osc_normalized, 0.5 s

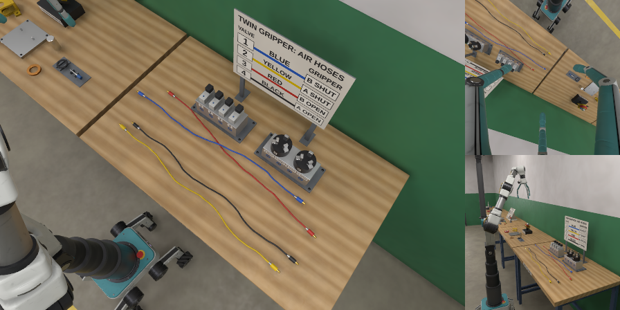R 445 176 1553, 14 10 -98, -14 99 8, 150, tips 0 -81 200, 71 41 200, -71 41 200. Camera 319 -464 1998, 29 25 -92, 67 -74 1

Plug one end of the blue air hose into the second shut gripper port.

[0.235, -0.415, -0.110, 0.398, 0.044, 0.692, -0.24, 0.000, 0.123, 0.000, -0.103, -0.061, 0.000, 0.100, -0.061, 0.000]
